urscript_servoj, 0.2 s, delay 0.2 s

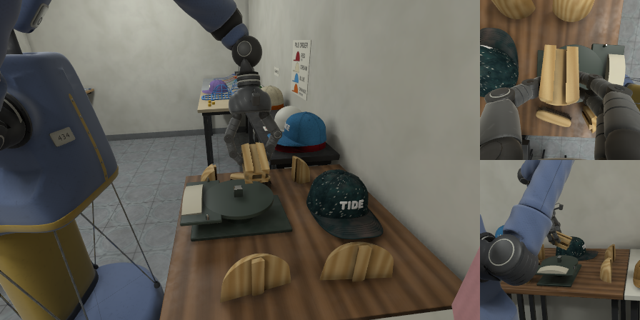R joints 139 11 -131 108 -67 34 -17, 707 -88 189, 5 -28 -96, -99 -17 0, 52, tips 0 -38 176, 15 37 178, -15 37 178. Torso joints 488. Base. Camera 722 -715 469, -7 90 -42, 100 7 -3
servoj([2.4331, 0.1878, -2.2835, 1.8919, -1.1774, 0.5872, -0.2993])
rq_move(168)
set_thumb([0.000, -0.038, 0.176])
set_index([0.015, 0.037, 0.178])
set_middle([-0.015, 0.037, 0.178])
set_torso([0.488])
set_base([0.000, 0.000, 0.0000])

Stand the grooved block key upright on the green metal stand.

servoj([2.4004, 0.4615, -2.2224, 1.9494, -1.0026, 0.6118, -0.3013])
rq_move(192)
set_thumb([0.000, -0.016, 0.170])
set_index([0.015, 0.019, 0.174])
set_middle([-0.015, 0.018, 0.174])
